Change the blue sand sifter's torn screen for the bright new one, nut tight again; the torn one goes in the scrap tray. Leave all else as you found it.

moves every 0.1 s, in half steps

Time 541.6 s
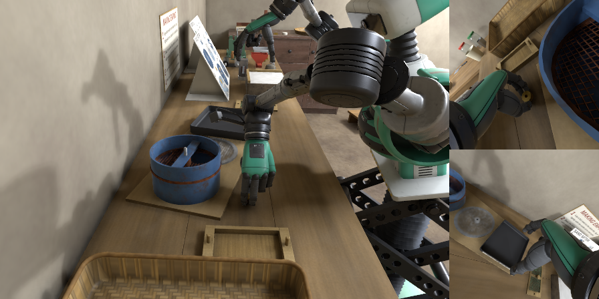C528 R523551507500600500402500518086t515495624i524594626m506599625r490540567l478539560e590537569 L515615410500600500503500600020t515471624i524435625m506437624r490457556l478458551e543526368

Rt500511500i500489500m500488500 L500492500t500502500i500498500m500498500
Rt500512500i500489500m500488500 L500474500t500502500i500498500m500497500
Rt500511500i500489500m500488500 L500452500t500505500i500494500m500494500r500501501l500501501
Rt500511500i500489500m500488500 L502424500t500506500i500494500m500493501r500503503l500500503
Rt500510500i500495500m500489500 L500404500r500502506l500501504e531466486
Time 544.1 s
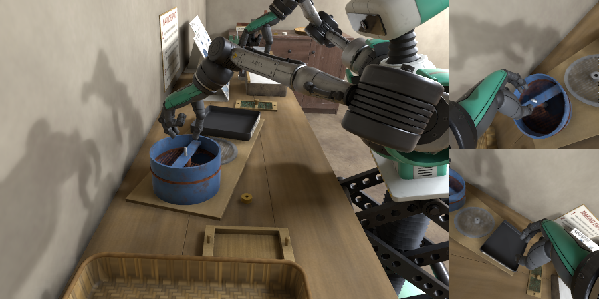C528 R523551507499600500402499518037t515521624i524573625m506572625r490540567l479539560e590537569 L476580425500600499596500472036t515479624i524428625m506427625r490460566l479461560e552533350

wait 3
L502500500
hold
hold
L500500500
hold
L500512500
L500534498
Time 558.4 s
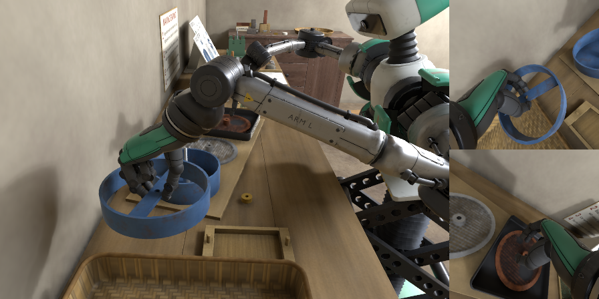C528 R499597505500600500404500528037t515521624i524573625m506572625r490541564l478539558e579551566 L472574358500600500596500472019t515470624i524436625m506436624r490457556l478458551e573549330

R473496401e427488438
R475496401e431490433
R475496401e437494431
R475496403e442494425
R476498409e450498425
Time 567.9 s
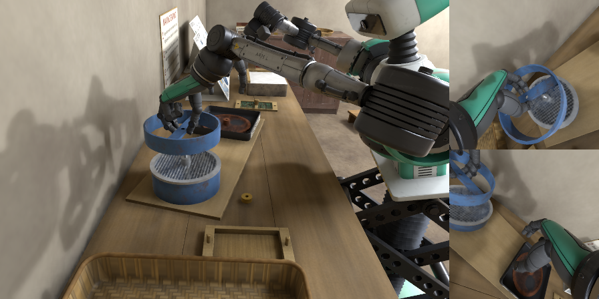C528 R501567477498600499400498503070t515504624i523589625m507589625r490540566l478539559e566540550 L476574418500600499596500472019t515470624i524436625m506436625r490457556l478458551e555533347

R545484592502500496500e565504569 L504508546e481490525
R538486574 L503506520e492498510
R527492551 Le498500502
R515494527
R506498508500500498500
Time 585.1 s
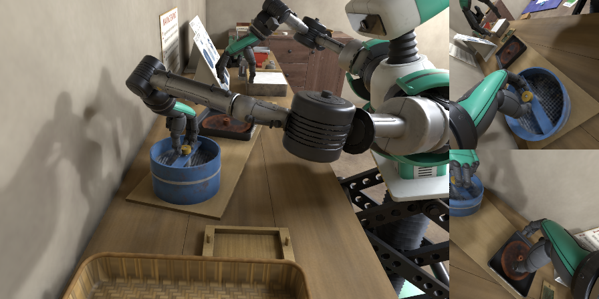C528 R509565493500600500400500503070t515504624i523589625m507589625r490540566l479539559e578541562 L476589425500600498468498405027t513475624i523433625m506434625r490457556l478458551e535547367

L502496500504384500500t501501500m500497500r500502504l500502504e563486395
L502496500504386502500t501500500i500499500r500501503l500501503
L502496500504392502500t501500500r500502507l501502506
Re500498500 L500500500504400502500t501500500e542476458
L500500500502404502500t501500500r500500504l500500503
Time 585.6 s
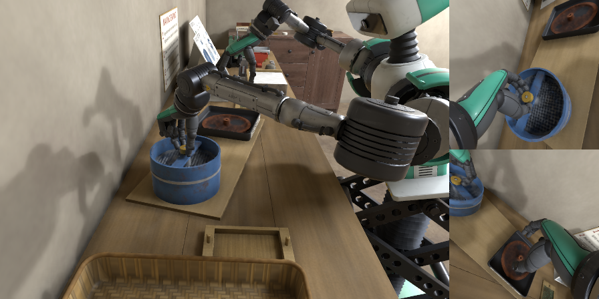C528 R509565493500600500400500503070t515504624i523589625m507589625r490540566l479539559e578541562 L476589424500600499561499421029t514476624i523432625m506431625r490460563l479460557e550543348

L502498500502406500500r500500502l500500502
L502498500502404500500r500500502l500500502
L500498500500402502500l501501502e493462524
L500500500498398502500r500500502
L500500500500392500500e469454563
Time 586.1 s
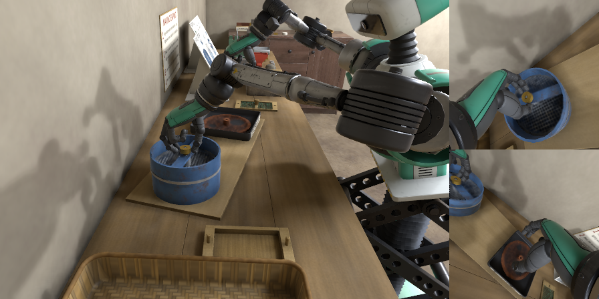C528 R509565493500600500400500503070t515504624i523589625m507589625r490540566l479539559e578541562 L476589424500600500599500488029t515476624i523432625m506431625r490459565l479461559e550534351

L500498500500388500500
L502496500498386500500
L504500500498384500500e455478602
L502502500498384500500
L502500502498386498500e463502602
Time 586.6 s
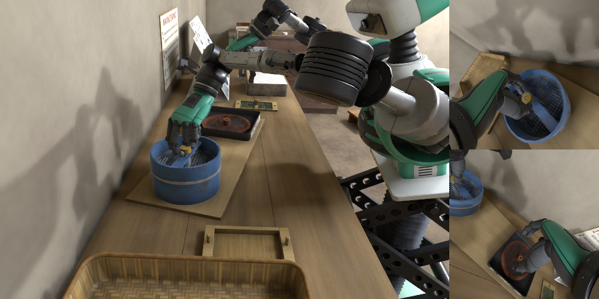C528 R509565494500600500400500503070t515504624i523589625m507589625r490540566l479539559e578540562 L476589424499600501552500586029t515476624i523432625m506431625r490459566l479461560e539527373

L504500502500386496500
L504500502500386498500e475516593
L504502502500386498500e482518589
L504500502498390498500e491514592
Re498504502 L502500502500412498500e496504576
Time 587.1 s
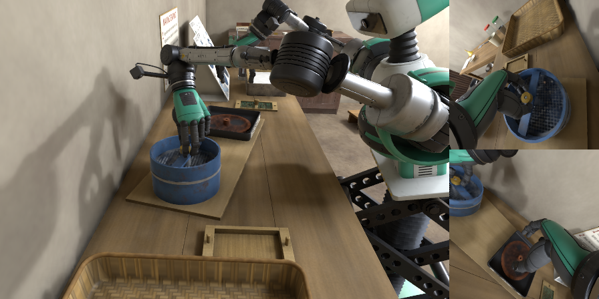C528 R509564494500600500400500503070t515504624i523589625m507589625r490540566l479539559e578540562 L477589424500600500454501589029t515476624i523432625m506431625r490459566l479461560e533531397

L502498502500440500500e505500556
L500500500500470500500
hold
L500498500
L502498500500500500500
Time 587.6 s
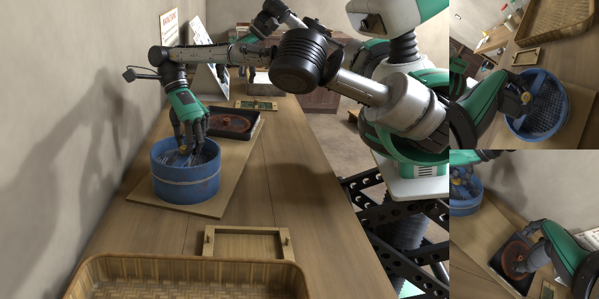C528 R509565493500600500400500503070t515504624i523589625m507589625r490540566l479539559e578541562 L477589424500600500438500578029t515476624i523432625m506431625r490459566l479461560e534532405

hold
hold
L500500500500502500500t500498500i500501500m501502500
L500500500500504500500t500496500i500503500m501504500
L502498500500508500500t500496500
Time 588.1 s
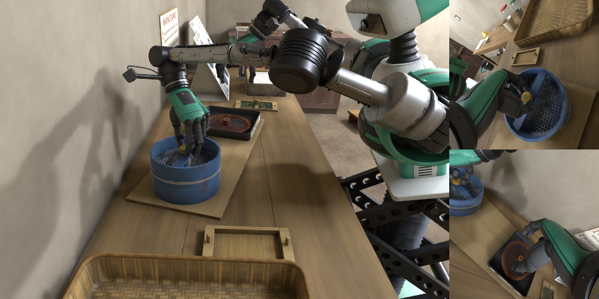C528 R509565494500600500400500503070t515504624i523589625m507589625r490540566l479539559e578541562 L477589424500600499439501579026t515474624i523432625m507433625r490459566l479461560e534532405

L502498500500512500500t500499500i500504500m500504500
L500498500500526500500t500501500i500504500m500504500
L500500500500544500500
L500498498500572500500t501493499i500501500r500500499
L500498498500596500500t501486497i499503499m499503498r500500497l500500498
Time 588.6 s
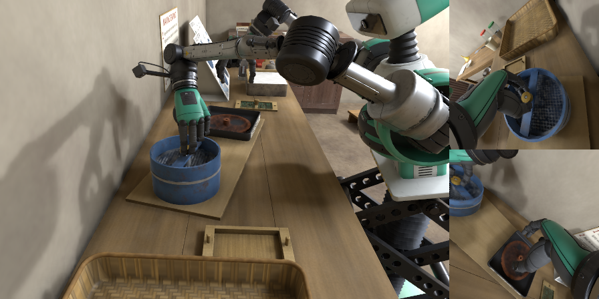C528 R509565494500600500400500503070t515504624i523589625m507589625r490540566l479539559e578541562 L477589424500600500469500595022t515474624i524436625m507438625r490459566l479461560e536526400

L500498500500608500500t502482495i499506498m499506497l501500497
L500498500500612500500t501484495r500500497e525474409
L500498498500612500500i499509497m500508497r500500497l501499497e519500393
L498498498500610502500i499510497e516526385
L498498498500610502500t500485496r500500497l500500498
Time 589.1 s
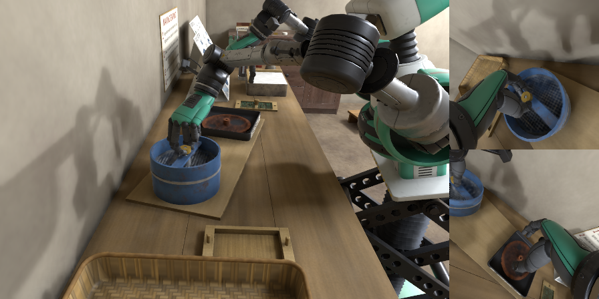C528 R509565493500600500400500503070t515504624i523589625m507589625r490540566l479539559e577541562 L477590424500600500572500570018t515471624i523436625m506439624r490459561l479460555e541522375

L498496500500610502500i499509498m500506498r500500497l500500498
L498496500500610500500
L498498500500610500500i499508498r500499497l500499498e538536416
L498498500500606500500
L500498500500602500500
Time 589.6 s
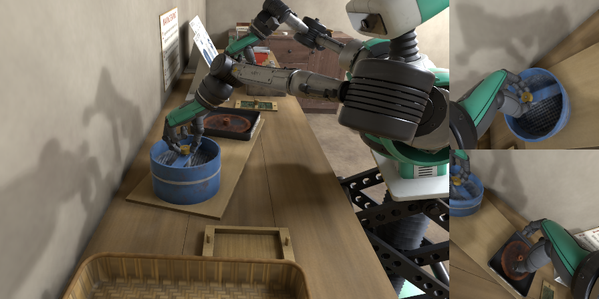C528 R509565493500600500400500503070t515504624i523589625m507589625r490540566l479539559e578541562 L476590424501600499597499478018t514471624i524437625m506439625r490459557l479460552e550531352

L500498502500598500500r500499499l500499499
L498498502502594500500
L498498502502594500500
L500498502500598500500t502483495r499499499l500499499
L500498502500602500500e459562528
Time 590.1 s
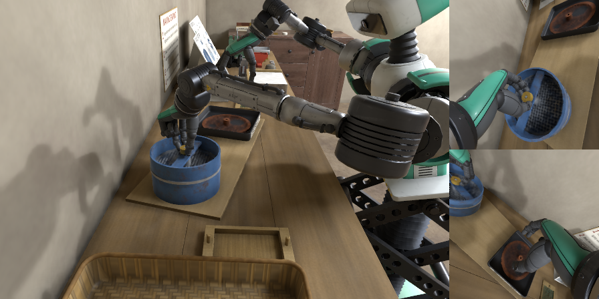C528 R509565494500600500400500503070t515504624i523589625m507589625r490540566l479539559e578541562 L476589424499600498544499410018t515471624i524437625m506439625r490458556l478458551e550542348

L500498502500606498500
L500500502500610496500
L502500504500612498500e441508591
L504500504500612498500t499485495
L504500504498612498500e448492626
